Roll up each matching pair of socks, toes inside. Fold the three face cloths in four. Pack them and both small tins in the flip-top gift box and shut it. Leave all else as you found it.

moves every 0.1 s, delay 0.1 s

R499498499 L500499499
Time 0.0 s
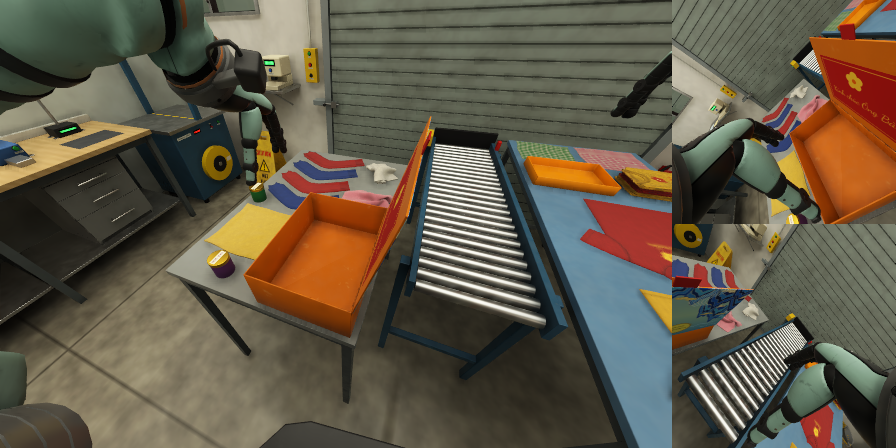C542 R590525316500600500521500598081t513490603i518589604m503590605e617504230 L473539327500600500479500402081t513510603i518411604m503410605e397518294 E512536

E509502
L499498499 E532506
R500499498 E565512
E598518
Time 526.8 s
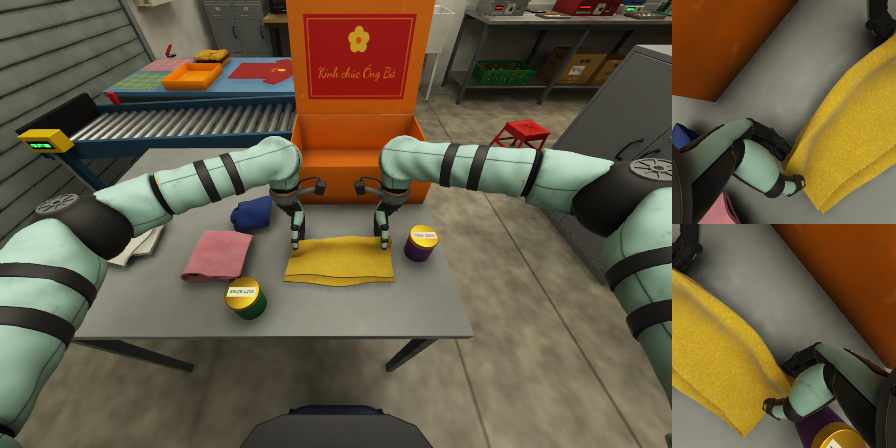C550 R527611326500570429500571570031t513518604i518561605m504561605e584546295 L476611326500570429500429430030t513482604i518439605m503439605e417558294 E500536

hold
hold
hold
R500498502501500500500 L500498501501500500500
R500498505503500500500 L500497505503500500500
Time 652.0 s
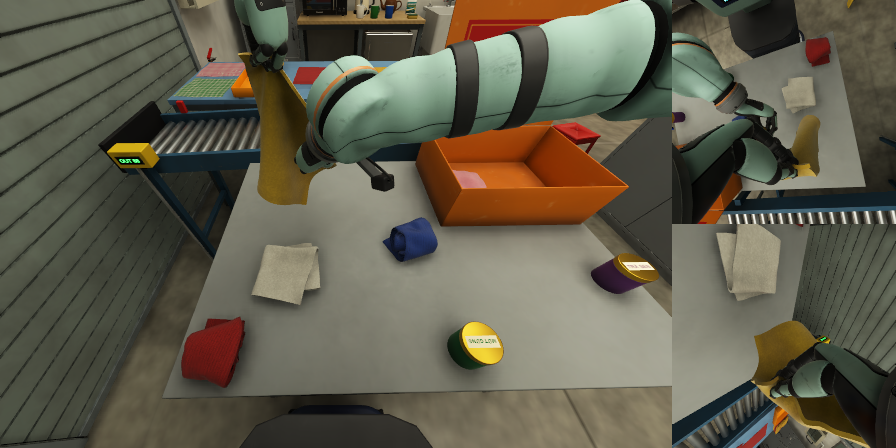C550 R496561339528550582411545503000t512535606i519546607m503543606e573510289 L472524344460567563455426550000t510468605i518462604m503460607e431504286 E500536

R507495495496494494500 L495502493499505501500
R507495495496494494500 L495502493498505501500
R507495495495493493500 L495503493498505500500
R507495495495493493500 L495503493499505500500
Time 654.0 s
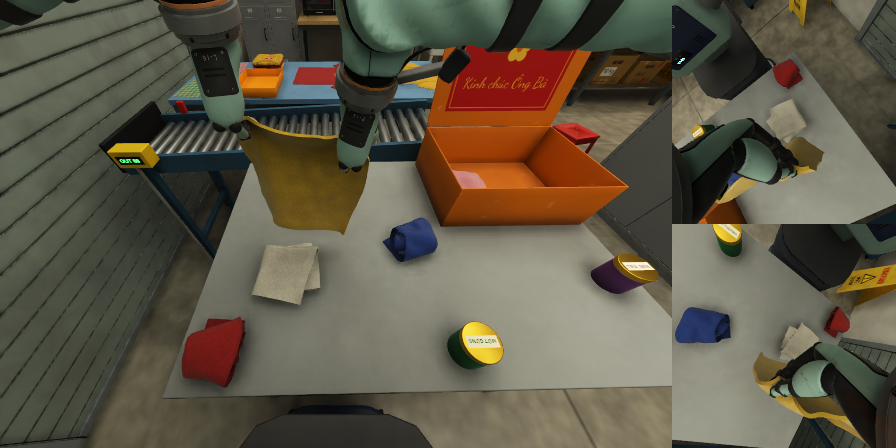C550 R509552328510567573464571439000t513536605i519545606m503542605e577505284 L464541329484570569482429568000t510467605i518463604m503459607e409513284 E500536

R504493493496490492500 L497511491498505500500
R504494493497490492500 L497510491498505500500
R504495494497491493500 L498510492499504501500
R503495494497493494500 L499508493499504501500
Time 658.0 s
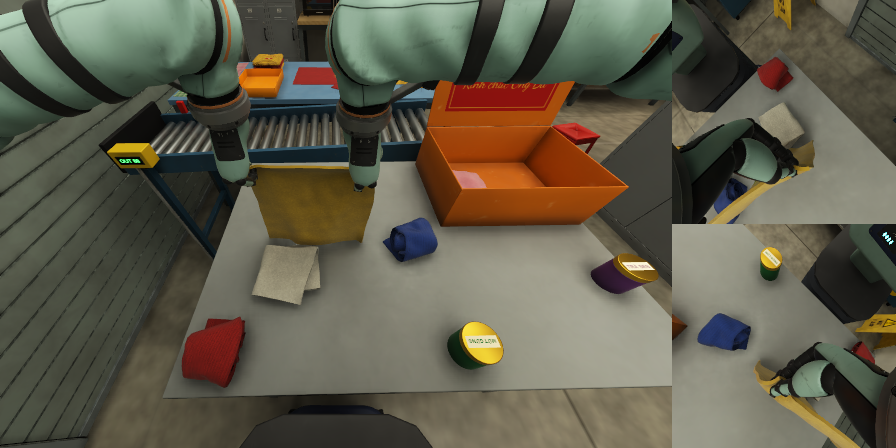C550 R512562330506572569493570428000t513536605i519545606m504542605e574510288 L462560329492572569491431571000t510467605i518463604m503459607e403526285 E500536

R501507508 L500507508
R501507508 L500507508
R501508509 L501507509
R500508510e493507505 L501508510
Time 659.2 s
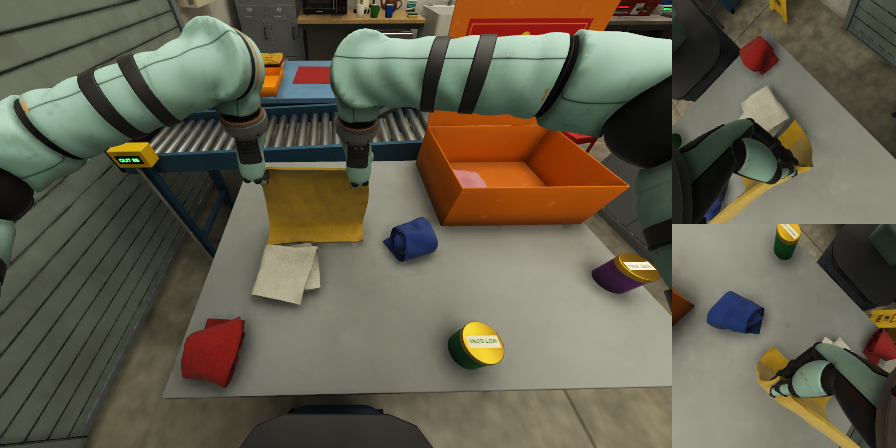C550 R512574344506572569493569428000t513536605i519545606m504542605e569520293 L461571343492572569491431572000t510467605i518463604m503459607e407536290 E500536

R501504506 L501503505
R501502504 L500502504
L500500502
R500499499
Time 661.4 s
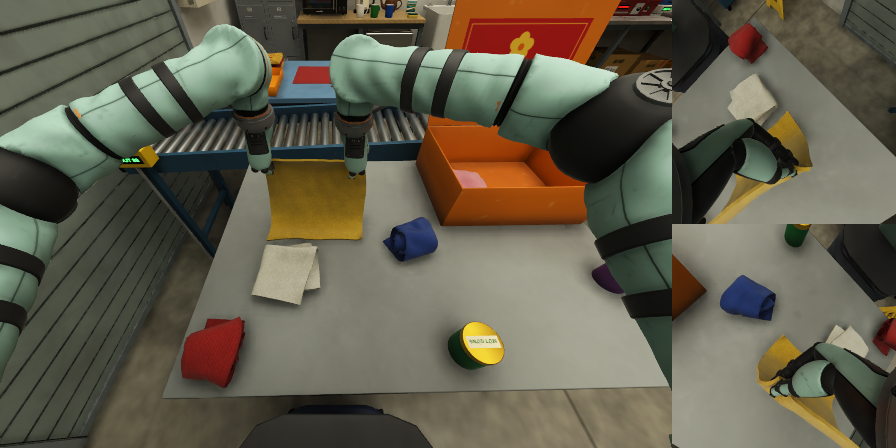C550 R511577355506572569493569428000t513536605i519545606m504542605e563526296 L461574355492572569491431572000t510467605i518463604m503459607e414540294 E500536

R500504507 L500504507
R500506507 L500506507
R500508506 L500508506
R501509505 L500509505
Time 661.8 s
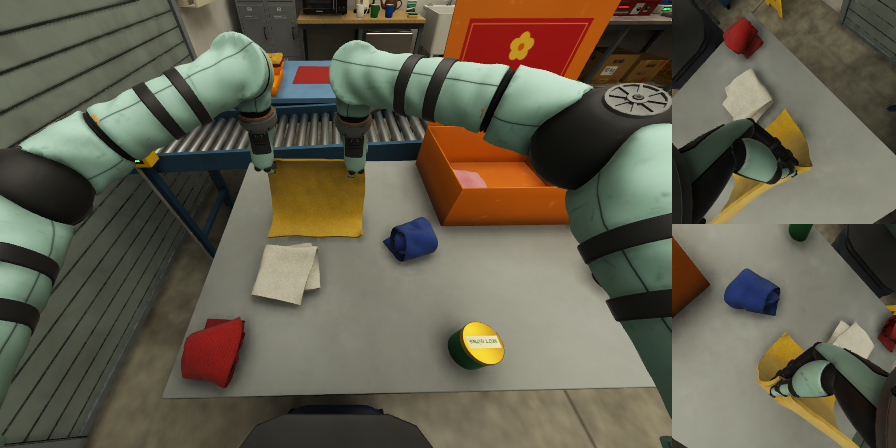C550 R511579359506572569493569428000t513536605i519545606m504542605e560529297 L461577358492572569491431572000t510467605i518463604m503459607e416542295 E500536

R501509504 L500509504
R500509503 L500509503
R500510501 L500510501
R501512500 L500511500
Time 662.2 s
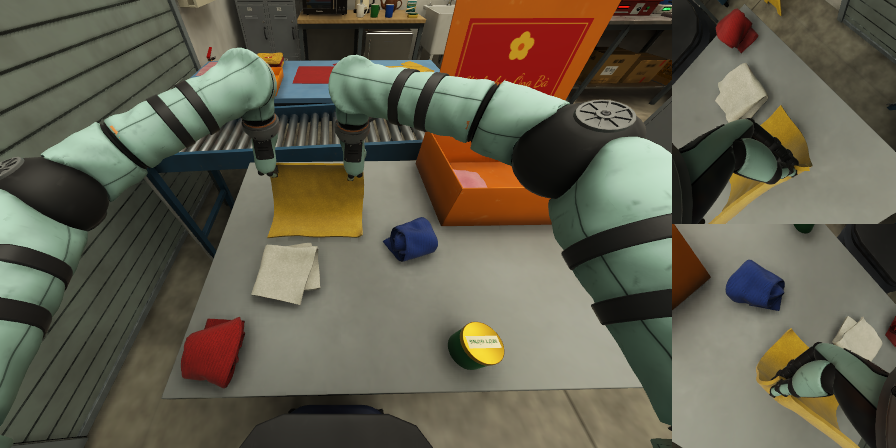C550 R511585363506572569493570428000t513536605i519545606m504542605e558533298 L461582362492572569491431572000t510467605i518463604m503459607e418546295 E500536

R501513500e495508501 L500513500
R501513500 L500514500
R500510499 L500511500
R500508498 L500508499
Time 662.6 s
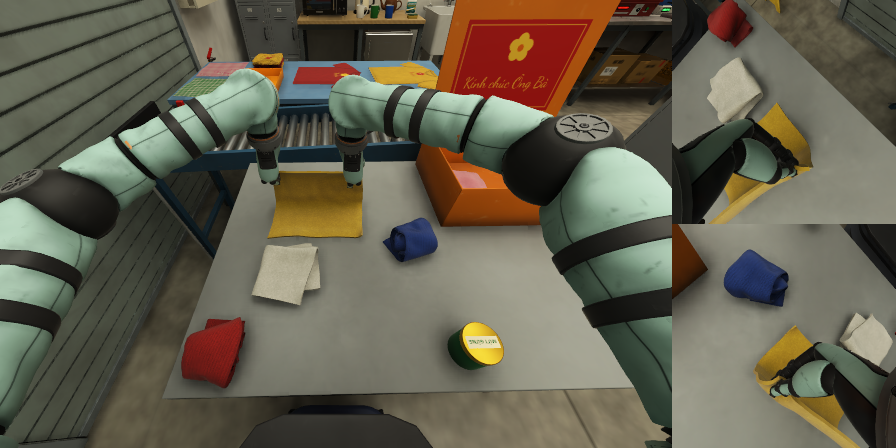C550 R511591364506572569493570429000t513536605i519545606m504542605e557536298 L461589363492572569491430571000t510467605i518463604m503459607e418550295 E500536

R501503499 L500503499
L500500498
hold
hold
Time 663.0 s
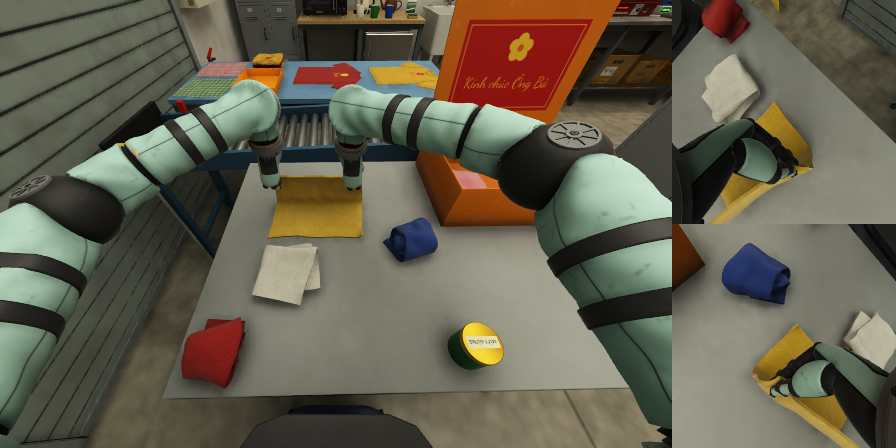C550 R511594364506572569493570429000t513536605i519545606m504542605e557537298 L460592363492572569491430571000t510467605i518463604m503459607e418551295 E500536

R501499498
hold
R501499497 L500499497
R501501494499500500500 L500502493499500500500
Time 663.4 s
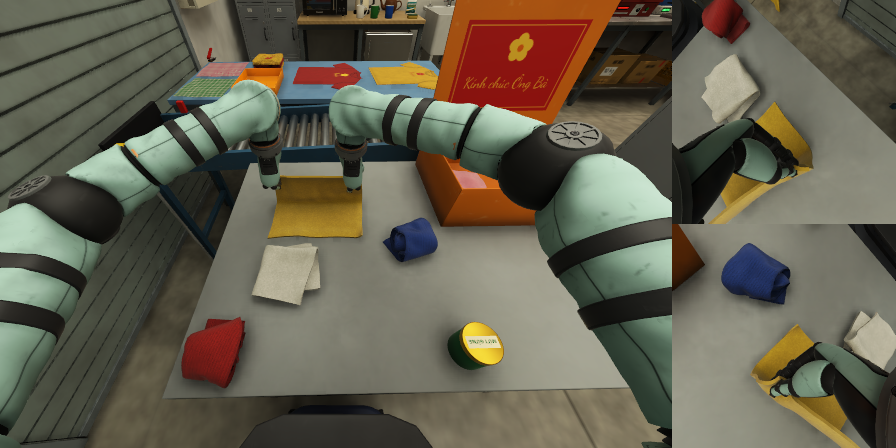C550 R511594363506572569493570429000t513536605i519545606m504542605e557537298 L460592363492572569491430571000t510467605i518463604m503459607e418552295 E500536

R501503491498500500500 L501504489
R501504489 L501505487499500500500
R501505488499500500500 L500505487498500500500
R501505488498500500500 L500506487498500500500
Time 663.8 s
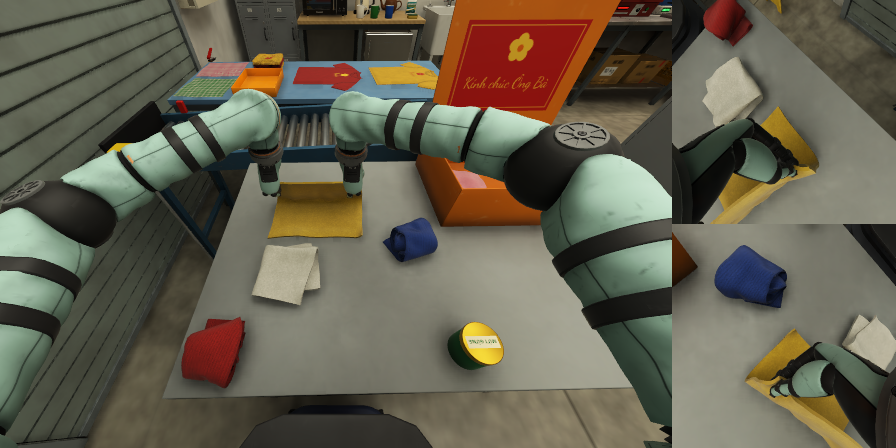C550 R511596360506573568493568427000t513536605i519545606m504542605e559537298 L461594358491573568491432572000t510467605i518463604m503459607e415553294 E500536

R501505489498500501500 L501506487498500500500
R501504490498500501500 L501505488498501500500
R501503490498500500500 L500504489498501500500
R501503490498500500500 L500504490498500500500
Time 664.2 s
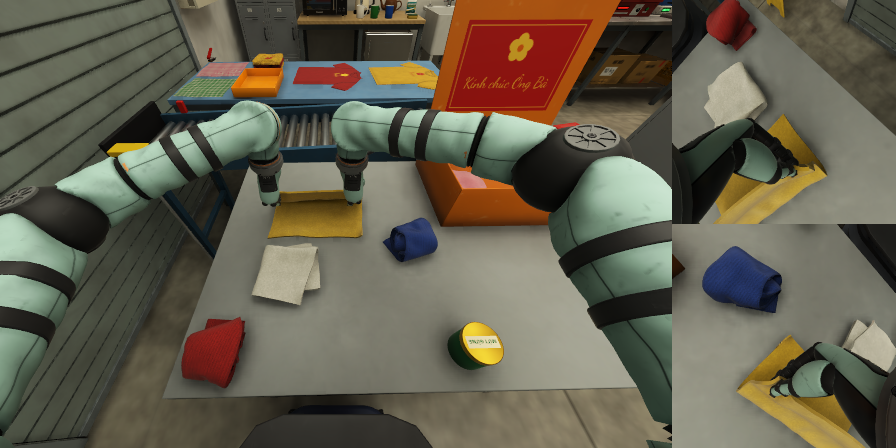C550 R511599356506575566493566425000t513536605i519545606m504542605e562538298 L461598353492575566491434574000t510467605i518463604m503459607e413554293 E500536

R501503491498500500500 L500504490498500499500
R501503491498500500500 L500503490498500499500
R501503491498500500500 L500503490498500500500
R501503491498500500500 L500504490498500500500
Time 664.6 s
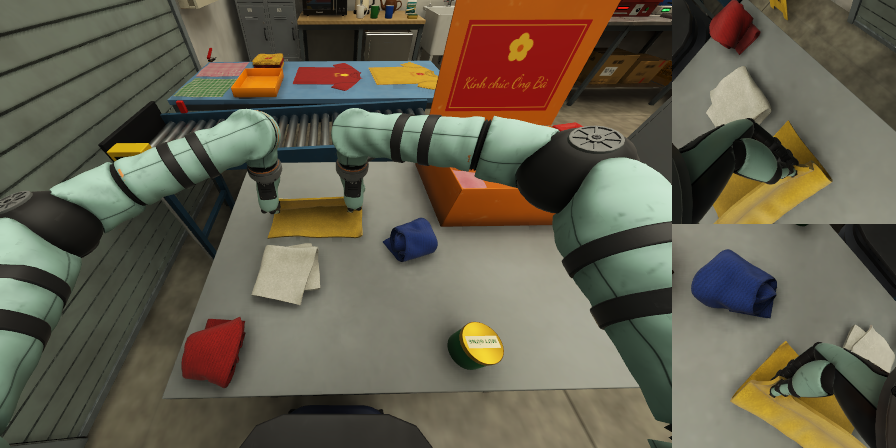C550 R512601352506577564493564424000t513536605i519545606m504542605e564538298 L460600349492577564491436576000t510467605i518463604m503459607e411555292 E500536

R501504491498500500500 L500504490498500500500
R501504491498500500500 L500504490498500500500
R501504490498500501500 L500505490498500500500
R501505490498500501500 L500506490498500500500
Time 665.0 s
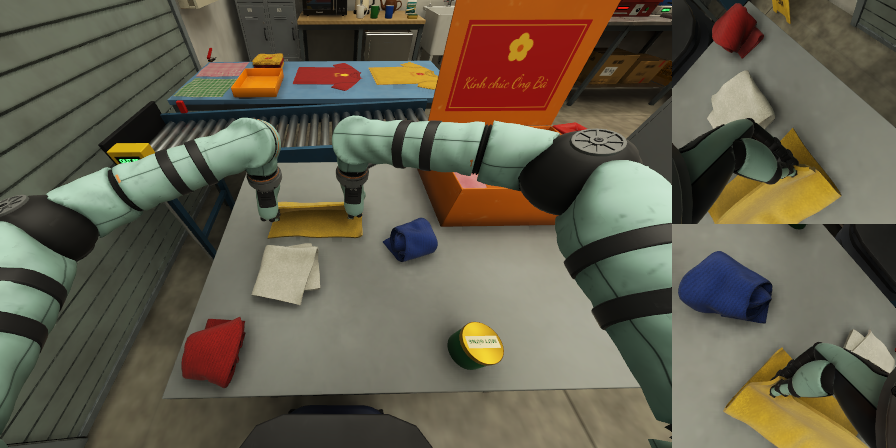C550 R512603348506579562493562422000t513536605i519545606m504542605e565539298 L460603345492578562491438578000t510467605i518463604m503459607e409556291 E500536

R501506489498500500500e500502500 L501507489497500500500
R501507489498500500500e500502500 L501507488
R501507489498500500500 L500507488498500499500
R501507489498500500500 L500508488498500499500
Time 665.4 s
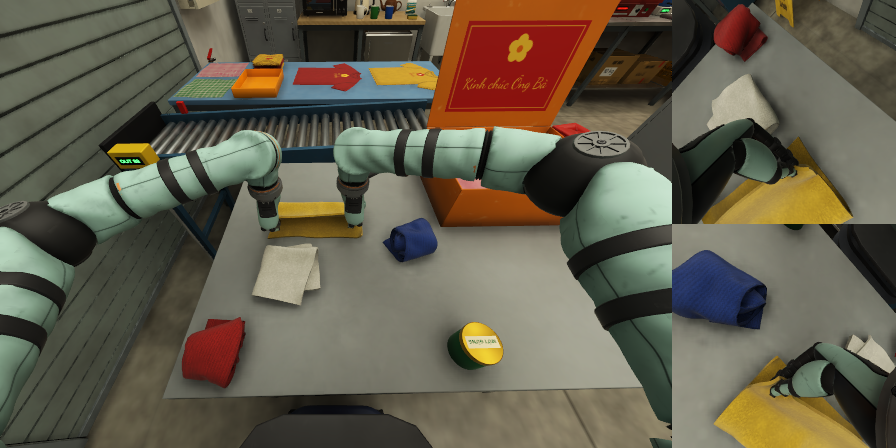C550 R512607344505580559493560420000t513536605i519545606m504542605e567540298 L461607341492580559490440580000t510467605i518463604m503459607e407557291 E500536

R502506491498500500500 L500506490498500500500
R502504493 L500505492
R501502495499500500500 L500503495499500500500
hold
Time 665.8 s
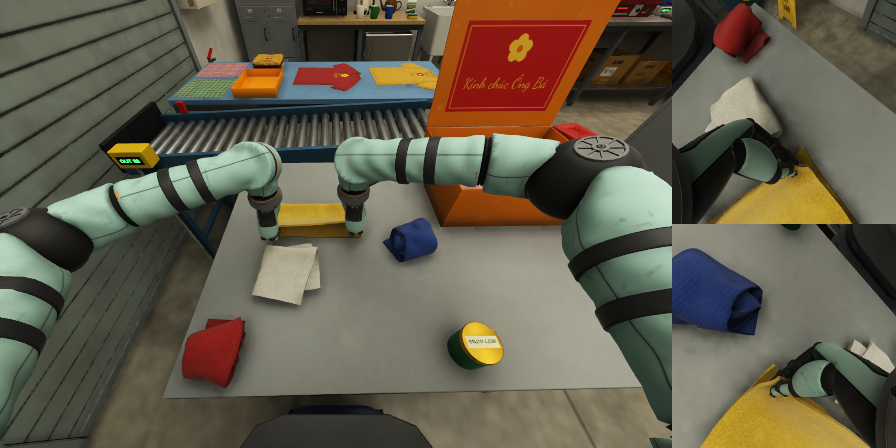C550 R512610341505582558493558419000t513536605i519545606m504542605e568541298 L460610337492582557490442581000t510467605i518463604m503459607e406559290 E500536

R501499498
hold
hold
hold
R500498499499500500500t506539476i496473485m501488492 L501498499499500500500t508464479i497519488m502514491
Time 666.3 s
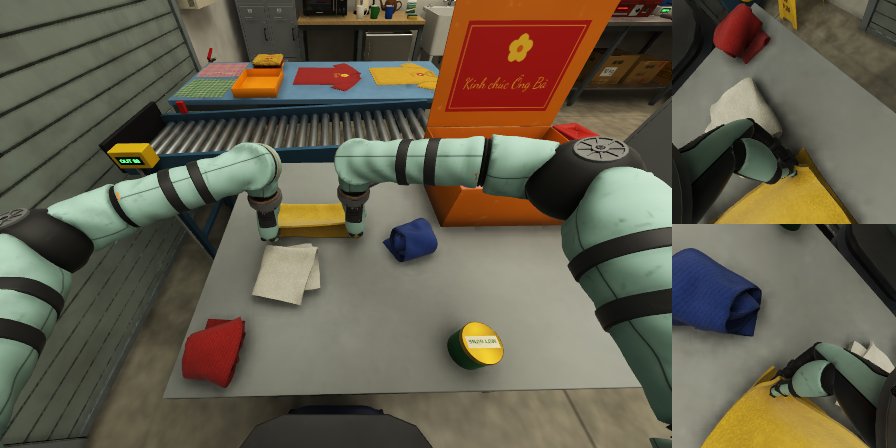C550 R512610340505582557493557418000t513536605i519545606m504542605e568541298 L460610337493582557490443581000t510467605i518463604m503459607e406560289 E500536

R500498499498500501500t502519491i498490495m500501498 L501498499498500500500t505484492i499503497m501500496
R501498499498500501500t500492499i499510499m500516500 L500498499498500500500t503509499i500483502m500482500
R501499499498500500500t500481500i499517499m500519500 L500498499497500499500t503518500i500476501m501482499
R500499498497500500500t500476498i498517498m501519500 L500498499497500499500t504520501i500475501m500483499
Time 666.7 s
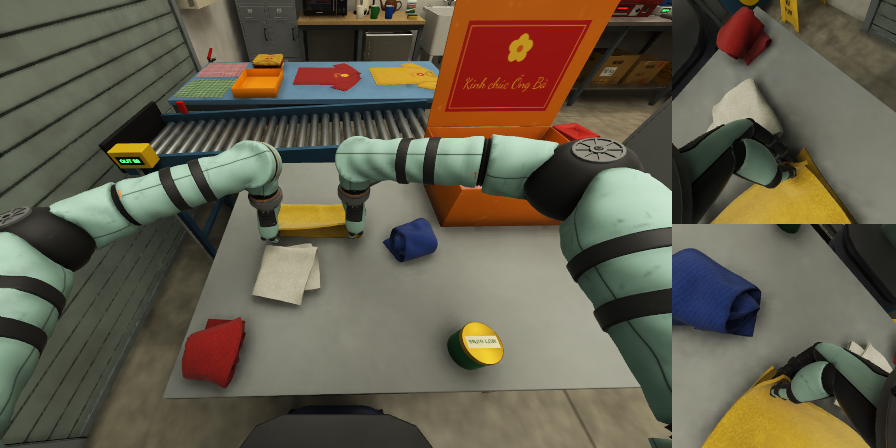C550 R512610340505583555492555417000t513536605i519548606m503547605e568541298 L461610337493583555490444583000t509467604i517458604m503453606e406559290 E500536

R500498498496500500500t500483499i499511499m500509500 L500498499497500500500t501512501i500486500m500491499
R501498498497500501500t500493499i500503500m500502500 L501498499497500500500t500504500i500496500m500496500
R501499498497500501500t500499500 L501498499497500500500i500501500
R501499499497500500500 L501498499497501500500t500499500
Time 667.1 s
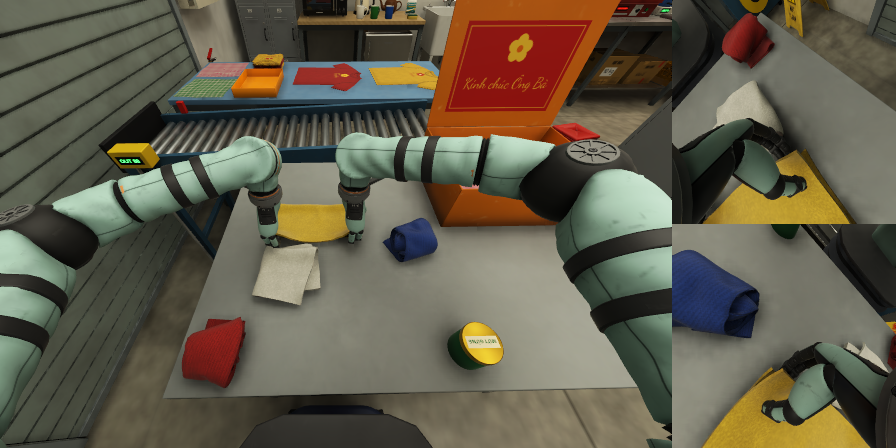C550 R512610340504586551492551414036t513515604i517564605m503564605e567542298 L461610337493586551489449585036t513485605i518436605m503437605e407559290 E500536

R500498499497500500500 L500498499497501499500
L500498498498500499500
R501499498499500500500
hold
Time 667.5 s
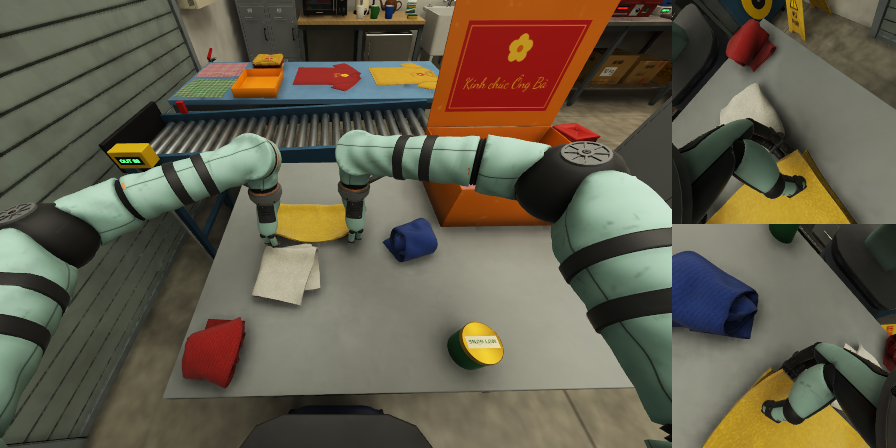C550 R512610340504588547492547412035t513515604i518563605m503563605e566543299 L461610337494588547489453587034t513484605i518437605m503437606e408558291 E500536

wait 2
R500498499
L500499499499500500500
R501498496499500500500 L500498498
R501498493 L500497497
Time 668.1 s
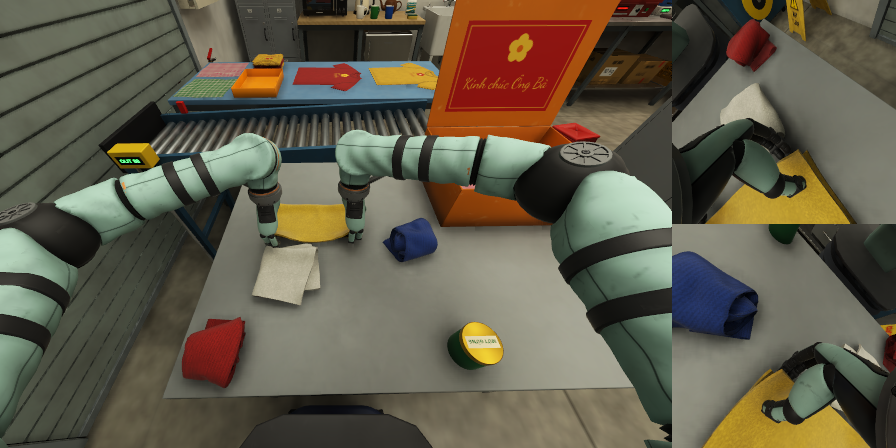C550 R512610340504588547492547412035t513515604i518563605m503563605e566543299 L461610336494588546489453588034t513484605i518437605m503437606e408558291 E500536

R501498492499500500500 L500497496499500500500
R501498490 L500497495
R501498490498500501500 L500496494498500500500
R501498490497500501500 L500495494498500500500
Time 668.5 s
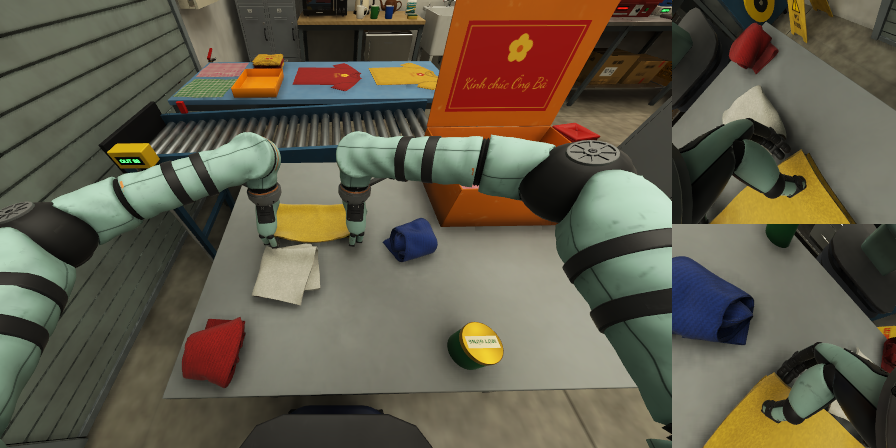C550 R512610337504589546492546411035t513515604i518563605m503563605e567542298 L460610335495589545489454588034t513484605i518437605m503437606e408558291 E500536

R501496489497501500500 L500494494497498500500
R500492489497503500500 L499491493496496500500
R499488489496506500500 L498488493496494499500
R498486489495507501500 L498486493496493499500
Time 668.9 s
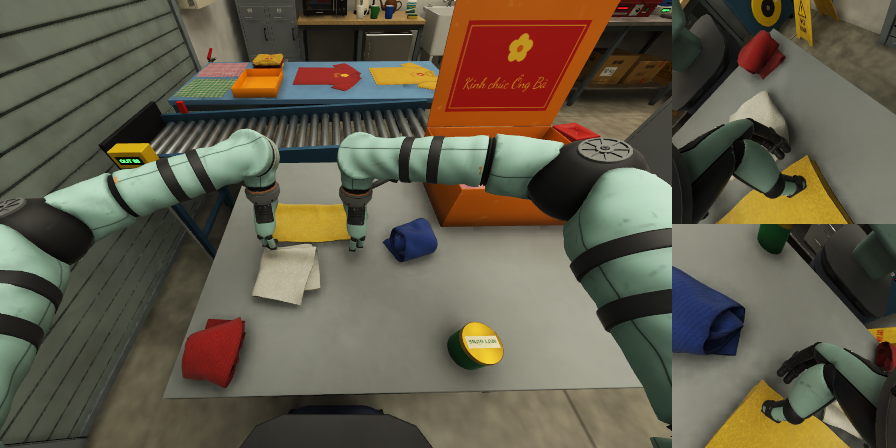C550 R512609332505591542490542410035t513515604i518563605m503563605e569541298 L460607333493591541487459590034t513484605i518437605m503437606e407556291 E500536

R498486491495508501500 L498486493495492499500
R499487492495509501500 L499486494495491499500
R499487494495510502500 L499488494495491499500
R498488495495510502500e498494500 L499489493495491498500
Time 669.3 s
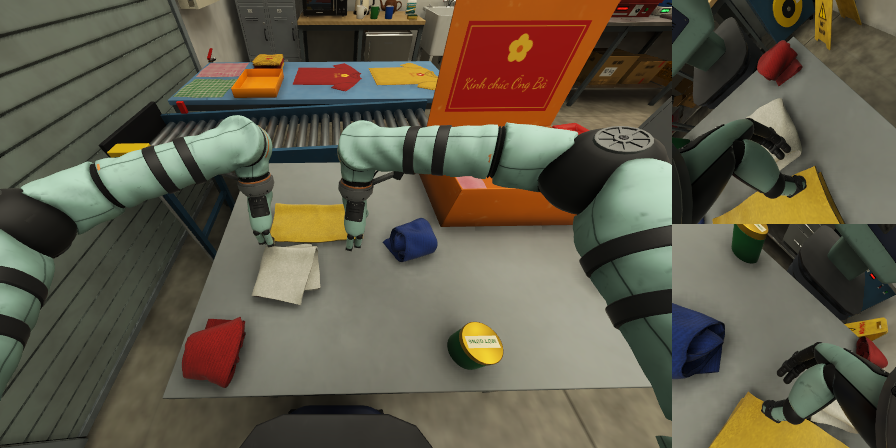C550 R512604328508594534478535409035t513515604i518563605m503563605e570538298 L459602330490594534475465590034t513484605i518437605m503437606e406551290 E500536

R497489495495511502500 L500489493496490497500
R496489495495513503500 L499489493496488497500
R496488496495514504500 L499489493495487497500
R497489496495515504500 L500490493495487497500
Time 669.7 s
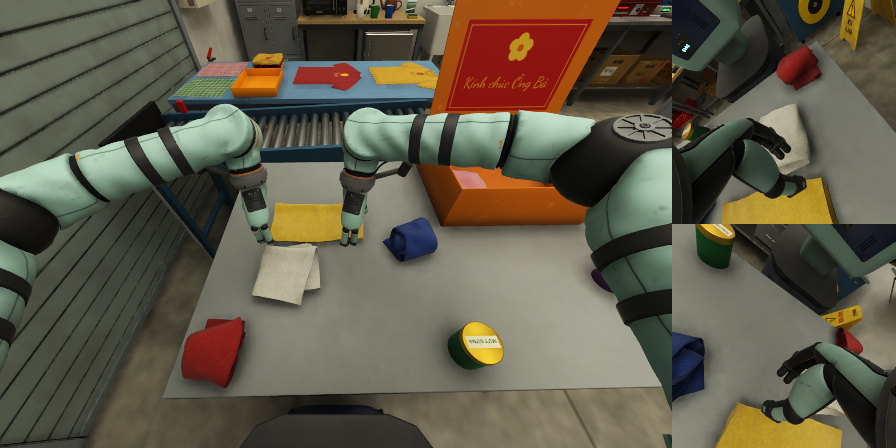C550 R510599326510596525461527412035t513515604i518563605m503563605e571535297 L459598327489596526460472587034t513484605i518437605m503437606e403548289 E500536

R496489496495516504500e507508500 L500490493495486496500
R496490496495516504500e508512500 L500490493495486496500
R496490497495516504500e508511500 L500491493495486496500
R496490497496515503500e507507499 L499491494495486497500
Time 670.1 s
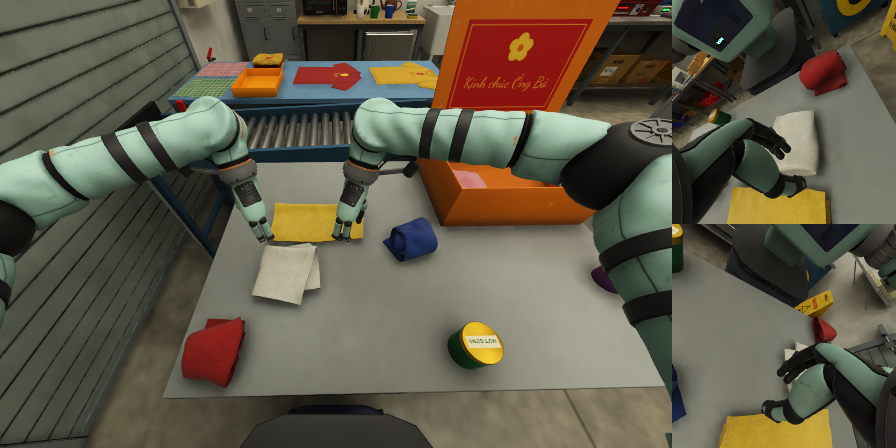C550 R508595325509598516440518422035t513515604i518563605m503563605e575536296 L458594324490598516441481578034t513484605i518437605m503437606e399547287 E500536

R497491497496514503500e507508499 L499492494496487497500
R497491498496514504500e507508499 L499492494497488497500
R497493497497513503500e506507499 L500494494496490497500
R497493497497511503500e505503499 L500494495497491497500
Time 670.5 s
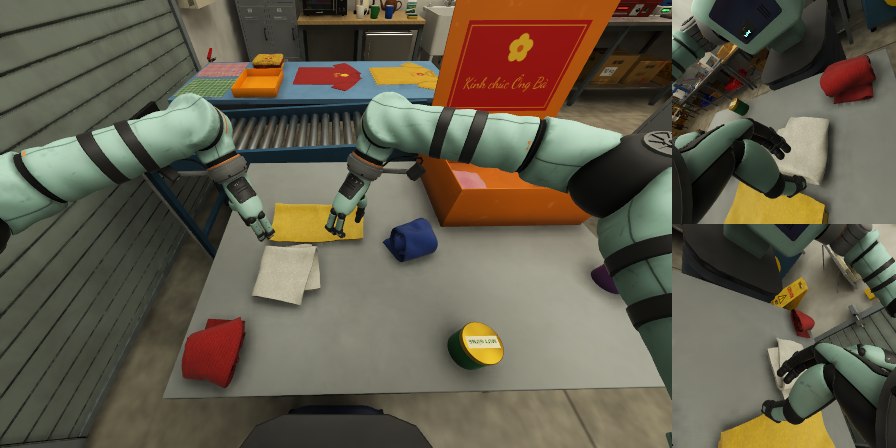C550 R506591324507599507423510437035t513515604i518563605m503563605e579539296 L458591321492599508425489566034t513484605i518437605m503437606e395546284 E500536

R498494498498509502500 L500494496498492498500
R499496498498506502500 L500495497498494499500
R500497498499503501500 L501496498499497499500
hold
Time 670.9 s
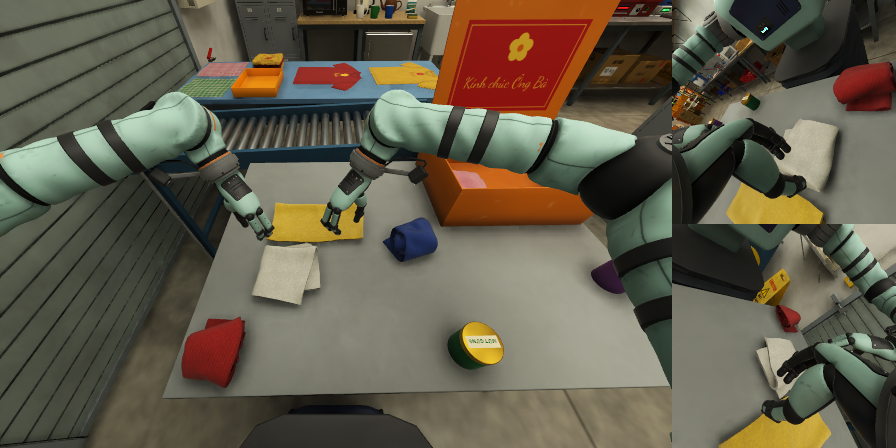C550 R505589323505600503415505448035t513515604i518563605m503563605e581539295 L458589320495600503418494556034t513484605i518437605m503437606e393545282 E500536

hold
R499499495501497499500t500502500i500497500m500498500 L500500499500499500500t500497500i500502500m500503500
R497499491503494498500t500504500m500499500 L500501499t500491500i500508500m500509500
R495500488504492497500t501516497i500490498m500495499 L500501499500498499500t500488500i500511500m500513500
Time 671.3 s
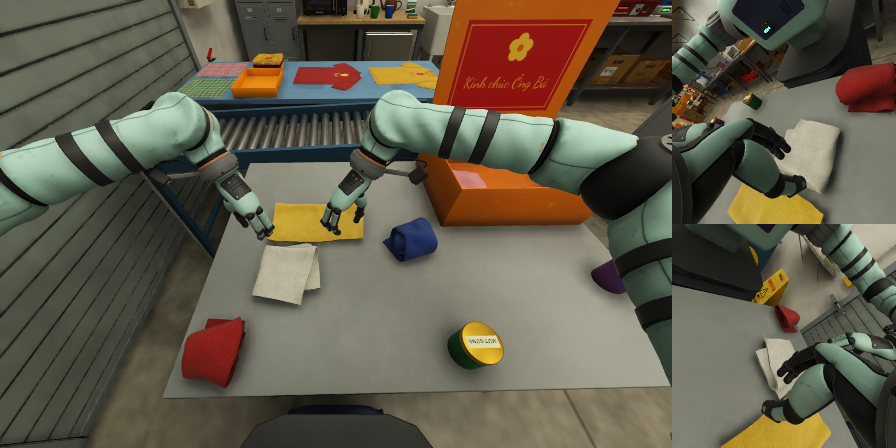C550 R505589323505600503415506448035t513515604i518563605m503563605e581539295 L458589320495600503417494556034t513484605i518437605m503437606e392545281 E500536

R495500486504490496500t500500501i500499500m500500501 L501502500500497499500t500494500i500507501m500503500
R495500485504489495500t501510498i500493498m500495499 L501502500500497500500t501490497i500506498m500504498
R494501484504489495500t499495501i500504501m500500501 L501502500500498500500t500499500i500502500m500503500
R494501483505488495500i500503501 L501502500499497499500t500495498i500505498m500503499
